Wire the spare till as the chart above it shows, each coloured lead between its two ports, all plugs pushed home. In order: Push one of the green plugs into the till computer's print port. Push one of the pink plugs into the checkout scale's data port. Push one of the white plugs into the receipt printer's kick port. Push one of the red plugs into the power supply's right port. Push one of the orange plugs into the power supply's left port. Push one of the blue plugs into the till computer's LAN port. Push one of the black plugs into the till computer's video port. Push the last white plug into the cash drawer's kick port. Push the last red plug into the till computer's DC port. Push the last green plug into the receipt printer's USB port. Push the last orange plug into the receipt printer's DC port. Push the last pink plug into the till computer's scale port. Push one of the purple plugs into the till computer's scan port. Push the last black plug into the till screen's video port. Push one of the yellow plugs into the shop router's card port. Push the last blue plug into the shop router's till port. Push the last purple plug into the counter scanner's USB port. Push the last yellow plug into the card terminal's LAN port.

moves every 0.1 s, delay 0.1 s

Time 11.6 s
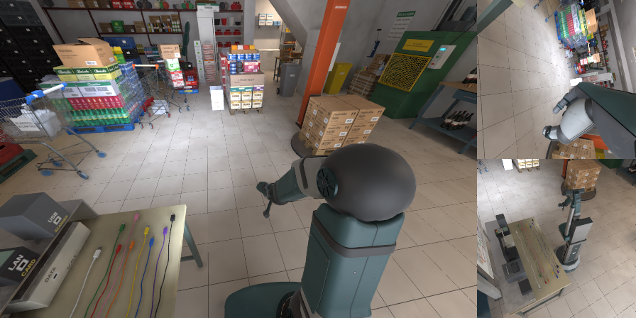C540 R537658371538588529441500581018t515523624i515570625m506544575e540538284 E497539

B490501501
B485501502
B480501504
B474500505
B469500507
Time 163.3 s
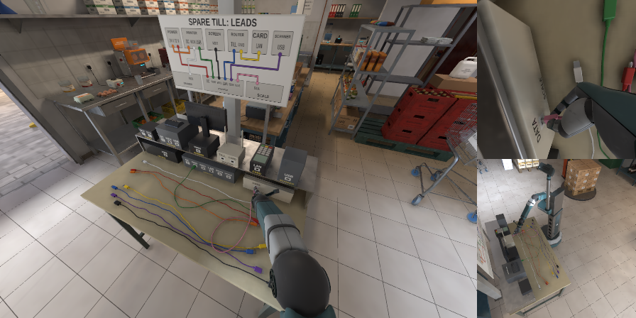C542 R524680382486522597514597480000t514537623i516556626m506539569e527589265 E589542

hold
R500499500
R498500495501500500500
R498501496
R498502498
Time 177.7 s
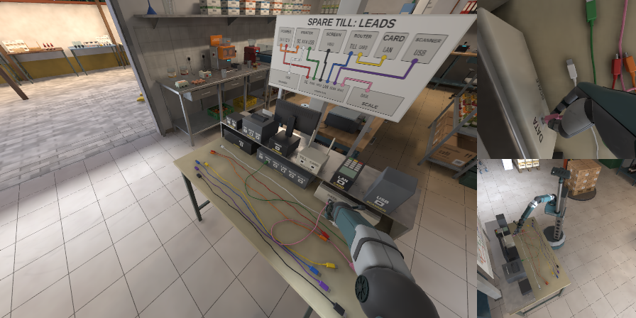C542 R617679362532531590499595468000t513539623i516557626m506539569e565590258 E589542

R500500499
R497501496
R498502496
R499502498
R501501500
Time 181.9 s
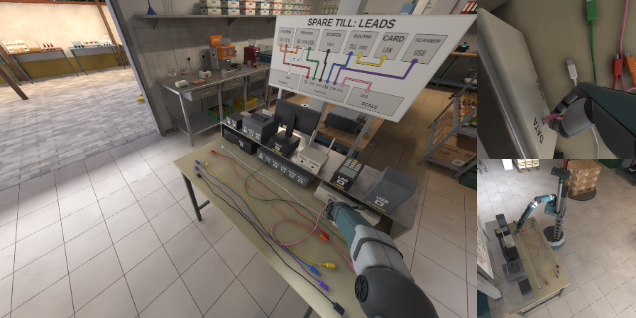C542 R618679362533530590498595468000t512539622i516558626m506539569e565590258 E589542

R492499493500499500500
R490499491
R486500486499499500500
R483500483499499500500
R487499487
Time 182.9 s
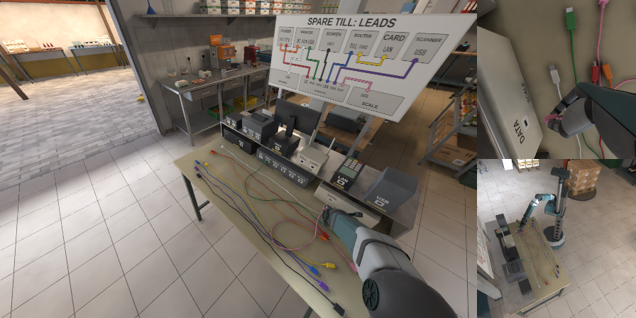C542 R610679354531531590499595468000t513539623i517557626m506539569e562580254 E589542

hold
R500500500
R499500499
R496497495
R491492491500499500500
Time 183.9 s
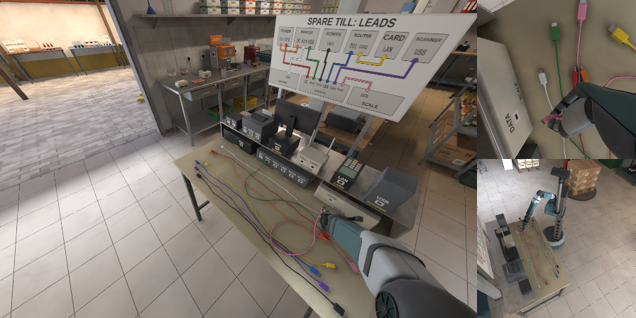C542 R600671345527530591502595468000t513539623i517557626m506539569e558570249 E589542

R480492490500486491500
R486498497500485489500
R488499500500485488500
R489500501500485488500
R490501502500486488500
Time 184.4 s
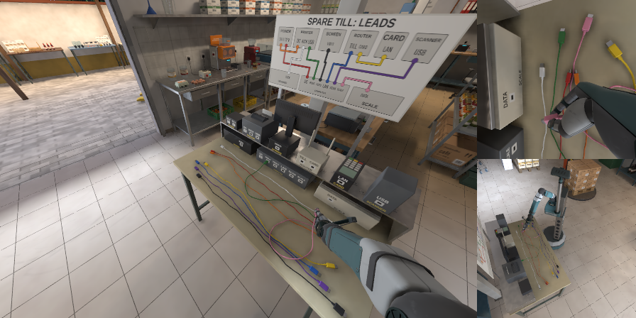C542 R590668342509527596527592472000t513539623i517557626m506539569e554563245 E589542

R491502503500486488500
R491503503500486488500
R492503503500487487500
R493503504500487487500
R493503504500487487500
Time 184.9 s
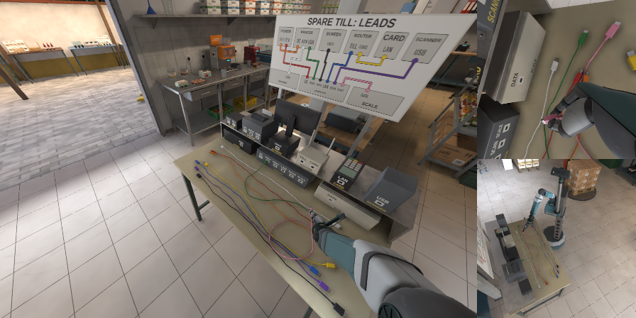C542 R585670343490527596553583482000t513539623i517557626m506539569e553564246 E589542

R492503504501487487500
R492503504501487486500
R492503505500487486500
R492502505500488486500
R492502505500488486500
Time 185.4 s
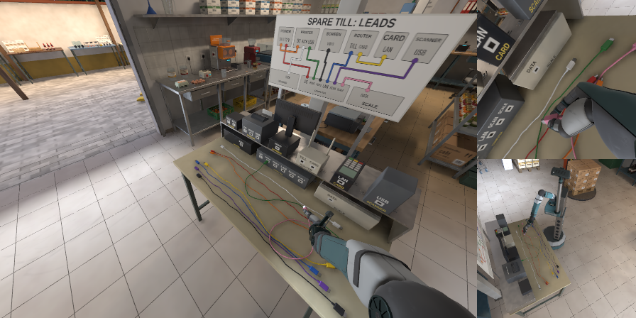C542 R581671346475532591575566497000t513539623i517557626m506539569e553566248 E589542

R492502504500488486500
R491502505500488486500
R491503505500488486500
R492503505500489486500
R492503505501489485500
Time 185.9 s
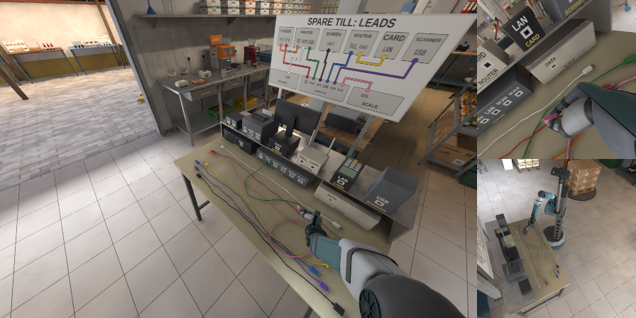C542 R576673348465541584588544515000t513539623i517557626m506539569e552568250 E589542

R491503504501489485500
R491503504500489485500
R491504505500489485500
R490506505500489485500
R490509505500490485500
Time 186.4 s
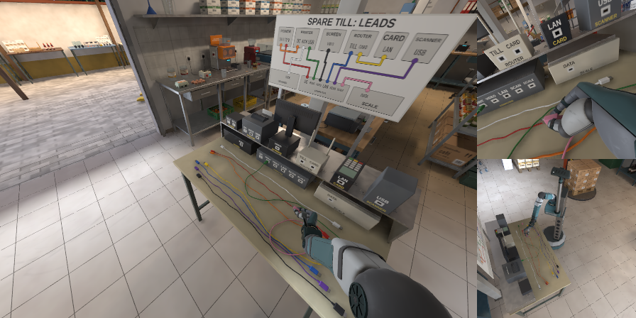C542 R571676351461551577592519534000t513539623i517557626m506539569e551571253 E589542

R491513505501491486500
R492518504501492488500
R495520502500495492500
R498519500
R500516499
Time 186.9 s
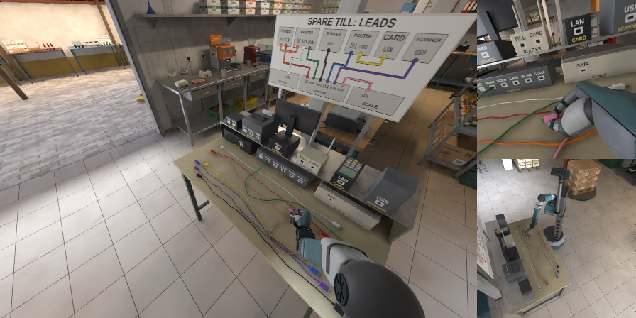C542 R568684352463559572589500546000t513539623i517557626m506539569e551578257 E589542

R500511500
R500506500
hold
hold
hold
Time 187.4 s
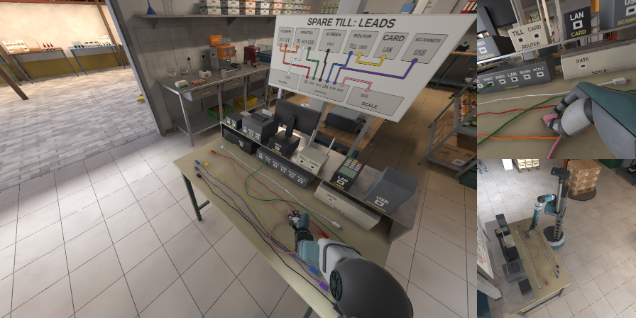C542 R568688352463559572589500546000t514538623i517557626m506539569e551582259 E589542

hold
Rt502513495i502484494m500499501
Rt499500500i500499500m500500501
Rt500498500i500502500m500500499
Rt500496500i500504500m500501499
Rt500489500i499510498m500501501
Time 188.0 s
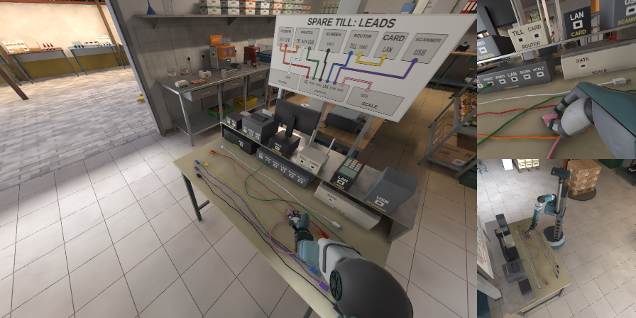C542 R568688352463559572589500546000t514537623i516559627m506539570e551582259 E589542

Rt500483501i499514498m500502503
Rt500481501i499510499m500502503
Rt499484501i499504500m500503502
Rt498489500i499499500m500503502
Rt499504500i500498500
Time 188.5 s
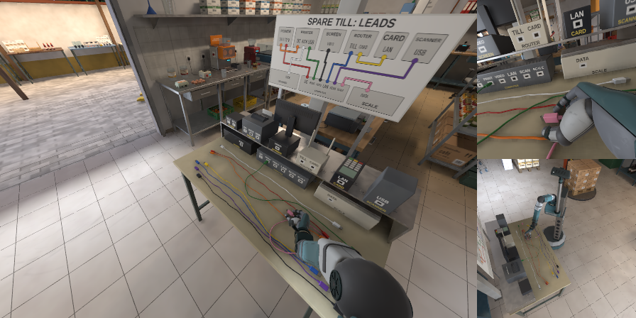C542 R568688352463559572589500546022t516519624i516572625m506541572e551582259 E589542

Rt500517498i501490498m500501500
Rt501529494i502480494m501500497
Rt502535489i504472489
Rt499493502i499507502m500500502
R500496500t498485504i498513504m500500502
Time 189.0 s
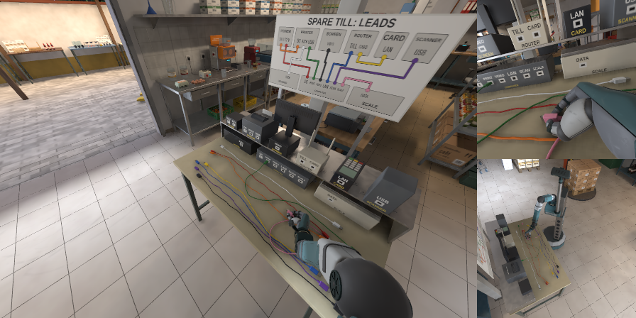C542 R568689352463559572589500546000t517537621i517558622m507543571e551583259 E589542

R500491500t498482504i497515504
R501485500t499491501i499507501m500500501
R502480501t500499500i500501500
R506475503500500499500i500498499
R511470506500501499500i500498500
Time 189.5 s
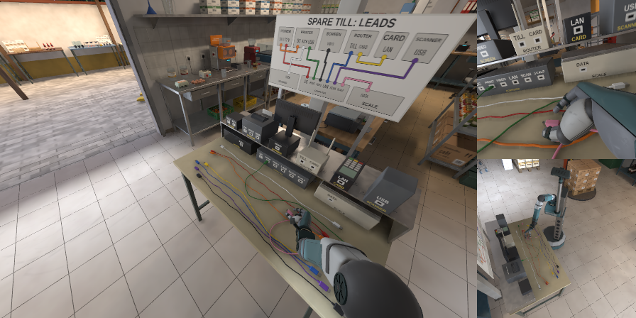C542 R568683352463559572589500546021t515522625i515572626m506543574e551578257 E589542

R514468507500501499500
R514470507500501498500
R513475507
R511480506500501499500
R507487503
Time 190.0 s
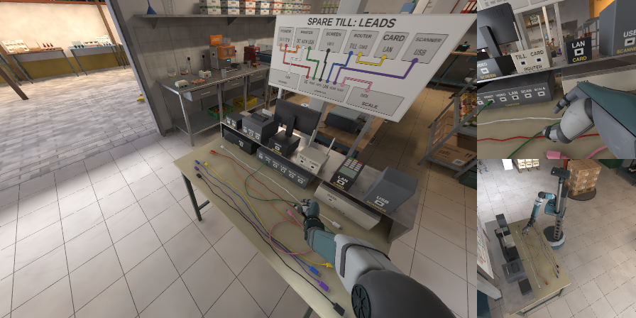C542 R575668356466560572590498544018t515523625i515570626m506543574e552570252 E589542

R503493501
hold
hold
hold
hold
R496510496496498498500
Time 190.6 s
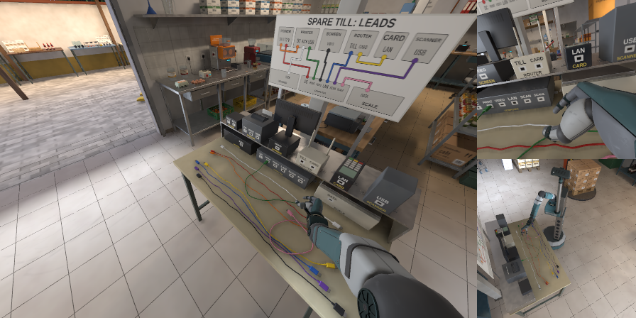C542 R576664357466560573590497544018t515523625i515570626m506543574e552569250 E589542

R491520491493496496500
R487528488490494495500
R486531488489494496500
R487530492491495497500
R490527496494496498500
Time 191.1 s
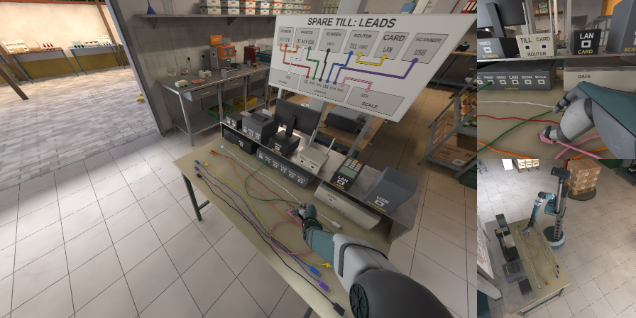C542 R571677352465572560586499552018t515523625i515570626m506543574e551571252 E589542

R493521501
R496517503499499500500
R497512504
R498509503
R499505501
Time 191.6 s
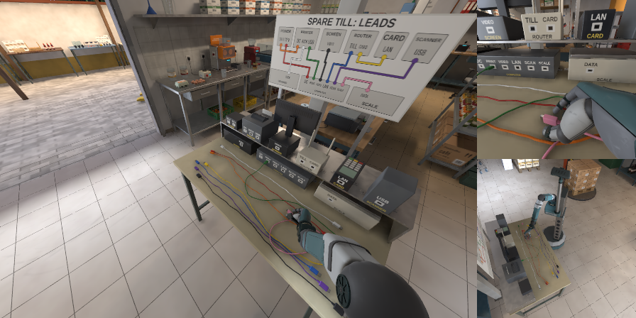C542 R568687352464575556584500554018t515523625i515570626m506543574e551577257 E589542

hold
R500501500500500500500
R500501500t499500500
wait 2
Rt499505500i500494500
hold
Rt499505500i500493500
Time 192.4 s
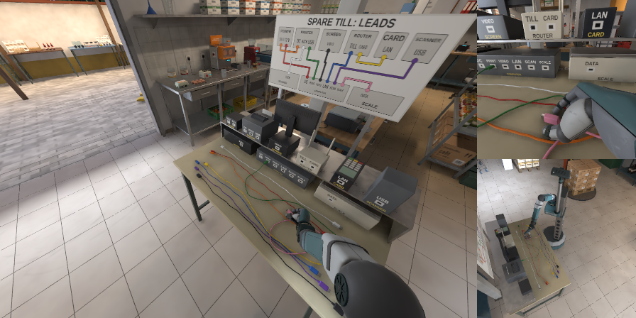C542 R568688353464575556584500554015t516525625i515568626m506543574e551578257 E589542

Rt499505500i500493500
Rt499505500i500493500
Rt499505500i501493500
Rt499505500i501492500
Rt499506499i501493499
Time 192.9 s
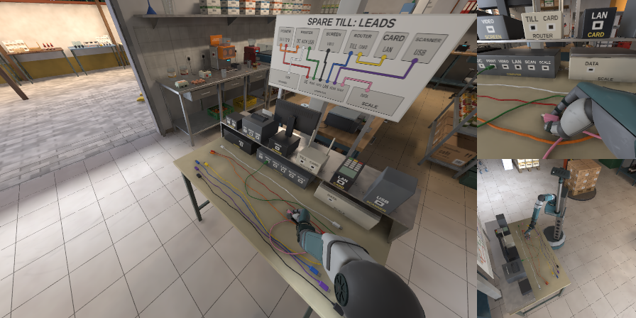C542 R568688353464574556584500554003t516532625i516558626m506543574e551578257 E589542

Rt499506499i501494499
Rt499505498i501493497
Rt500510497i502490496m500500498
Rt500514496i502486495m500500497
R500501501503501501500t500514496m500500497
